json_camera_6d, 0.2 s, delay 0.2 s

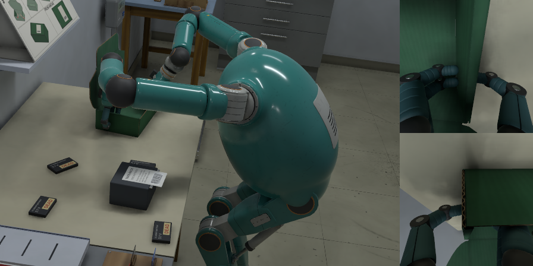R -212 -118 2213, -60 66 44, -16 44 -88, 5, tips 0 -12 128, 12 10 129, -12 9 129. L -313 -27 2029, -11 86 50, -22 47 -85, 20, tips 0 17 127, 12 -20 128, -12 -20 127. Base. Camera 972, 11 -88 -46
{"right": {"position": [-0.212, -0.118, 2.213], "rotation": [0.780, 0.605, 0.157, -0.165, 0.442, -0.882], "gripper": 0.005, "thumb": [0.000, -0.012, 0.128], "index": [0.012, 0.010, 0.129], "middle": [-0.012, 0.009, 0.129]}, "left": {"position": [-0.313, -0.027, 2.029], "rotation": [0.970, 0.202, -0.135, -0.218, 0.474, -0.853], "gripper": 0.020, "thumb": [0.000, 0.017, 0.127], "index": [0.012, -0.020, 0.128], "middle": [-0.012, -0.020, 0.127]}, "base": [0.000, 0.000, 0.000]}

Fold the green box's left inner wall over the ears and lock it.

{"right": {"position": [-0.213, -0.113, 2.214], "rotation": [0.786, 0.598, 0.158, -0.159, 0.443, -0.882], "gripper": 0.000, "thumb": [0.000, 0.001, 0.120], "index": [0.012, 0.001, 0.124], "middle": [-0.012, -0.001, 0.124]}, "left": {"position": [-0.313, -0.031, 2.027], "rotation": [0.969, 0.199, -0.144, -0.231, 0.544, -0.806], "gripper": 0.004, "thumb": [0.000, 0.005, 0.121], "index": [0.012, -0.010, 0.125], "middle": [-0.012, -0.011, 0.126]}, "base": [0.000, 0.000, 0.000]}
